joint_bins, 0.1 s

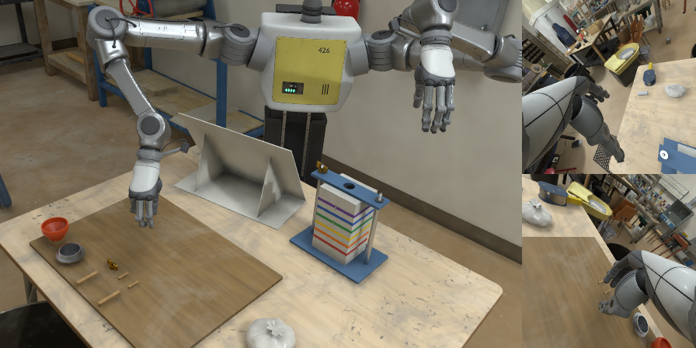R joints 74 92 -110 123 27 -40 95, 565 -433 162, -1 1 -100, 99 -16 -1, 36, tips 14 24 134, 25 77 135, 6 77 135, -11 44 71. L joints 85 64 -47 119 76 -98 70, 621 192 513, 0 0 -100, -100 0 0, 104, tips 9 10 133, 25 -112 135, 6 -113 135, -11 -113 131. Torso joints 723. Base. Camera 1613 -204 953, -85 4 -52, 2 100 6

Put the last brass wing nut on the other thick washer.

123 123 130 117 133 122 142 89 128 128 128 128 128 128 128 128 128 128 128 128 128 128 128 128 128 128 128 255 128 128 128 128 128 128 128 128 128 128 128 128 128 128 128 128
